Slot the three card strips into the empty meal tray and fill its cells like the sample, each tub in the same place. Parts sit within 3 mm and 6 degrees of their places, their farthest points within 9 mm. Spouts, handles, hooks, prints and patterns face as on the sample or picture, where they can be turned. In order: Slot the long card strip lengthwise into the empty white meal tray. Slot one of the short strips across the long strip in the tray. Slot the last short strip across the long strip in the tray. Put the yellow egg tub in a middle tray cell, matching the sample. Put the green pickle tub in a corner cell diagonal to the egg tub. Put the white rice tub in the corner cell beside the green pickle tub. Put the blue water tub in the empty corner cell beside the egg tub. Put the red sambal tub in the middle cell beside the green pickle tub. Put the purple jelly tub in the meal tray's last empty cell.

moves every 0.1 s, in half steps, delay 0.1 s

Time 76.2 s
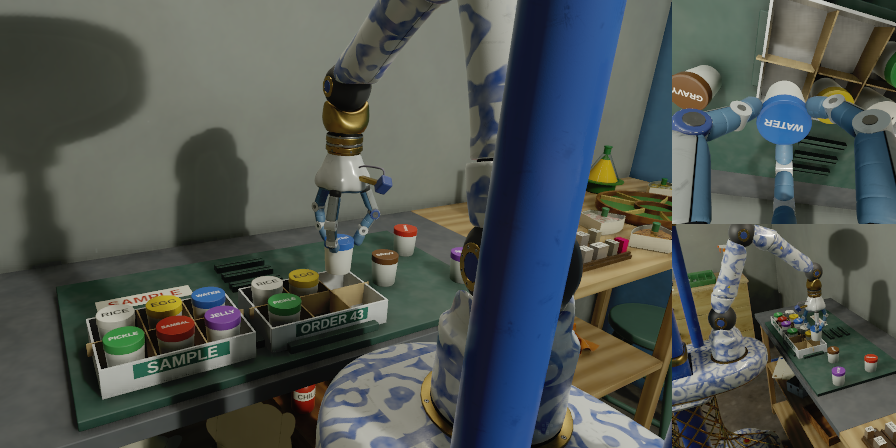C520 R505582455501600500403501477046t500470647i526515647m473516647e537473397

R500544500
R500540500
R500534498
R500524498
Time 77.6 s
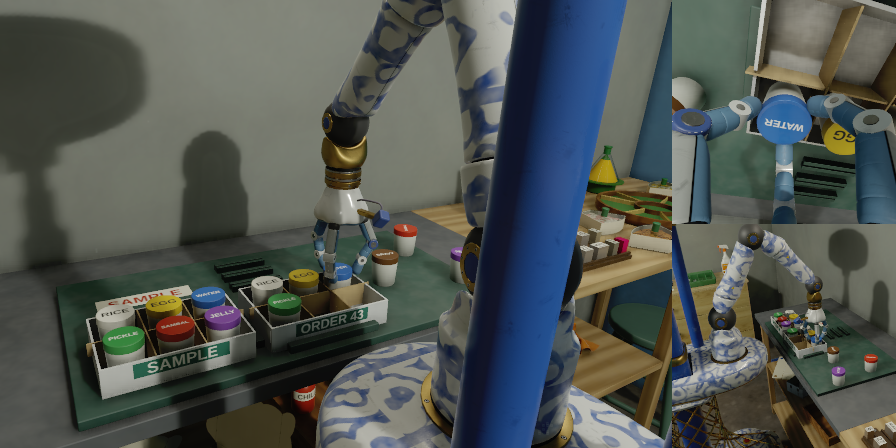C520 R505595455501600500403501477049t500468647i528516647m471517647e534476404

Rt500496500i503502500m497501500
Rm498501500
R500496500i502501500
R500480500t500493500i506504500m495503500
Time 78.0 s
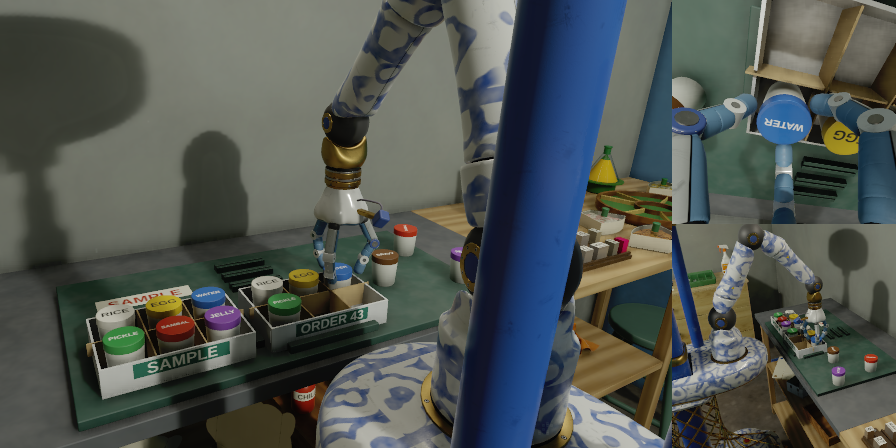C520 R505595455501600500403501477056t500464647i531518647m469518647e534476404

R501466504t500490500i509505500m492505500
R512462519500506500500
R524468539500512500500
R542482566500518500500
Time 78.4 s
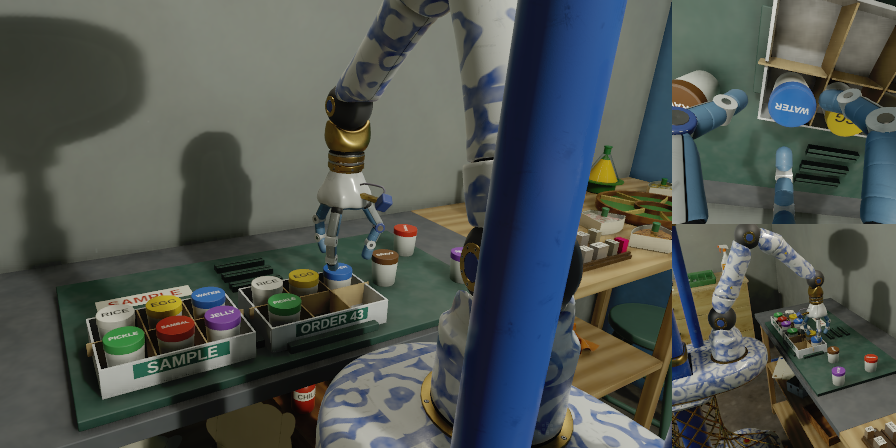C520 R507588458501600500402501480073t500455647i538522647m462522647e536475401

R555494587500524500500
R561500597500528502500
R564500602500530500500
R566502602502530500500
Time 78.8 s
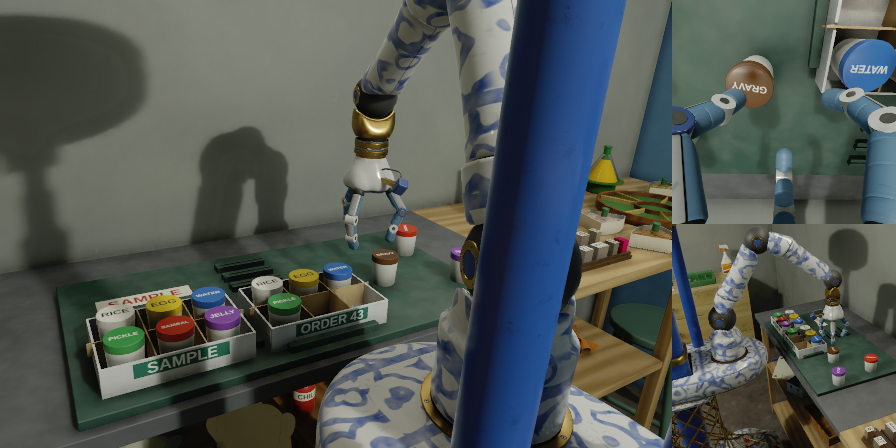C520 R519586477500600499400500499075t500454647i540523647m461523647e539479410

R564504602502530500500
R564506600502528500500
R559508595502528500500
R554508583502524499500
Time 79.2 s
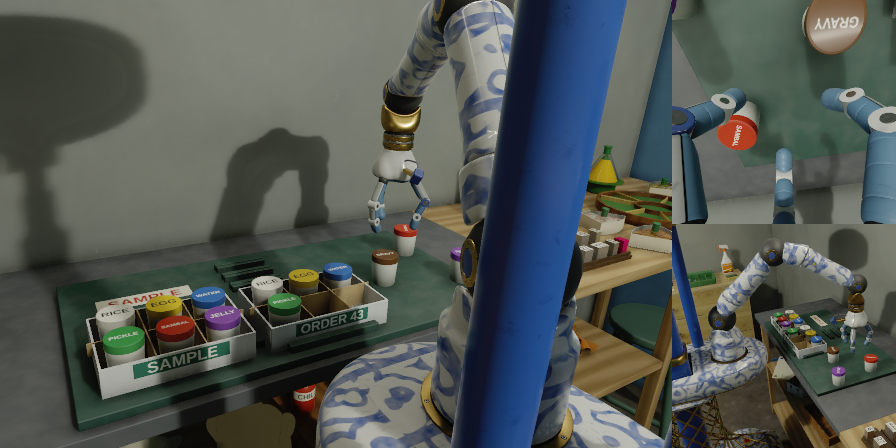C520 R533587500500600499402500521075t500454647i540523647m461523647e542490424

R544506566502520499500
R526504543502512500500
R513502524502506500500
hold
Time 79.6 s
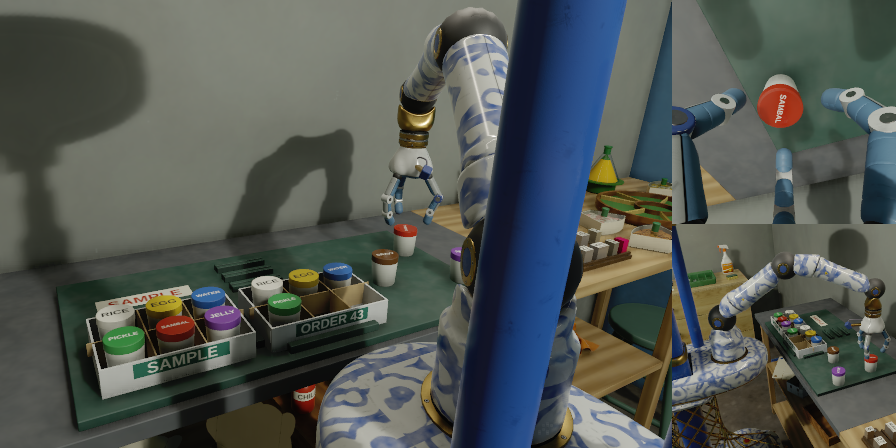C520 R541588512500600499406500533075t500454647i540523647m461523647e545501435

hold
hold
R500500500
R500502500t500504500i497498500m503498500
R502516499t500505500i495497500m504497500
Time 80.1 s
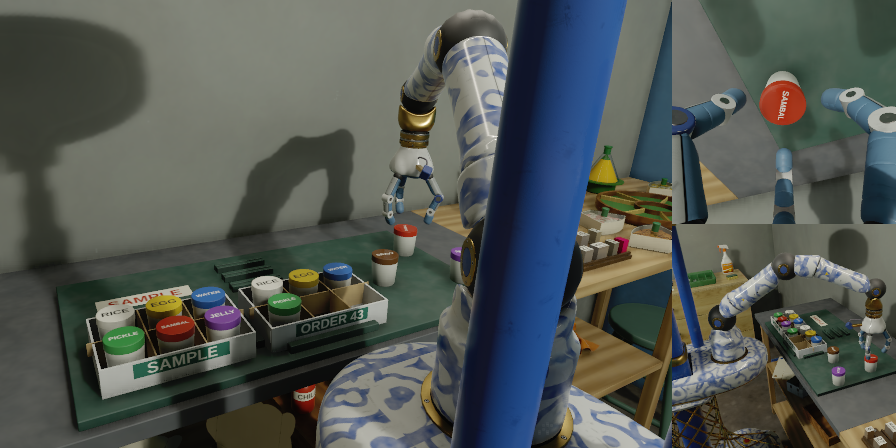C520 R541588513500600500406500534075t500454647i540523647m461523647e545502435

R503528497499498498500t500505500m504497500
R500530498t500505500i495497500m505497500
R500524500t500506500i495497500m505497500
R500516500t500506500i495497500m505497500
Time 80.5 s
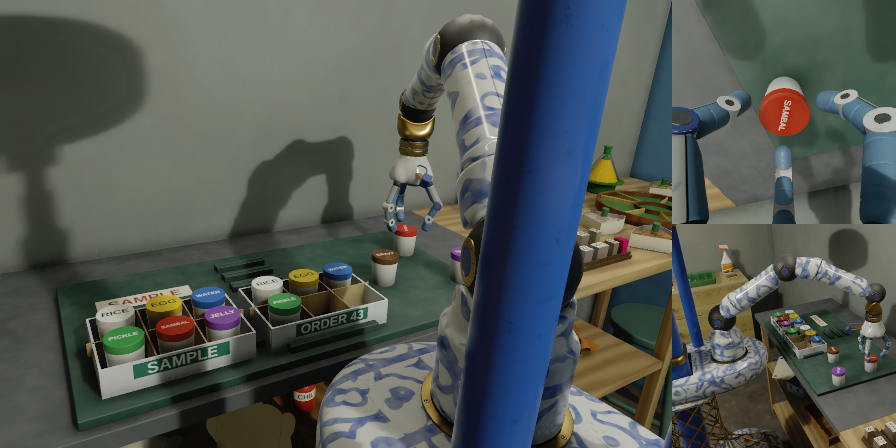C520 R542593513501600500406501533065t500459647i535520647m465520647e545504436

Rt500506500i495497500m505497500
R500502500t500506500i495497500m505497500
Rt500506500i495497500m505497500
Rt500506500i495497500m505497500
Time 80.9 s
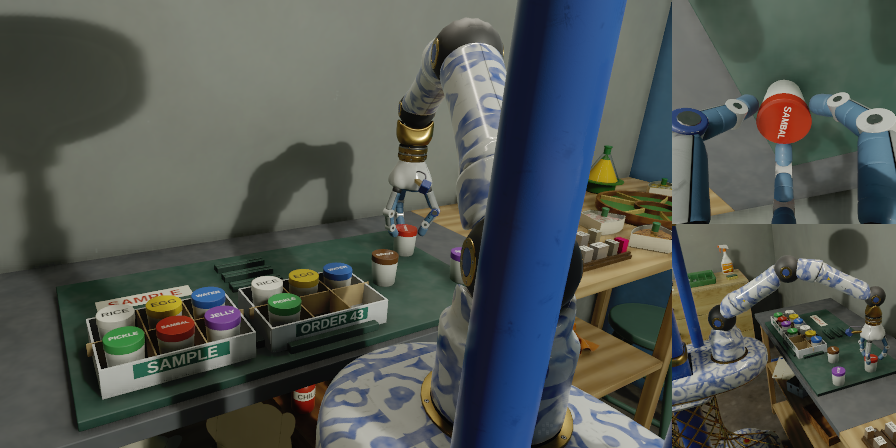C520 R542596513501600500406501533051t500467647i529517647m471517647e545505437

Rt500501500i499499500m505497500
Rt500504498i495497498m505497498
Rt500505498i493496497m507496497
Rm506497497
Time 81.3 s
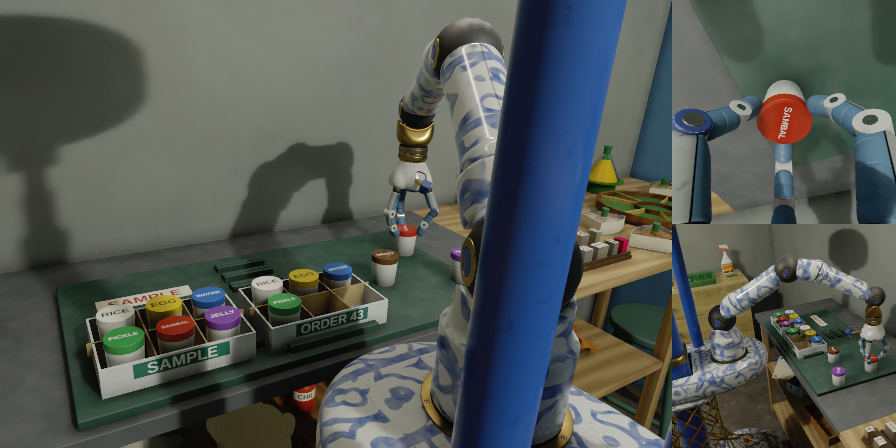C520 R542596513501600500406501533046t500469647i527515647m473515647e545505437

hold
hold
R499478498
R497456495500502500500
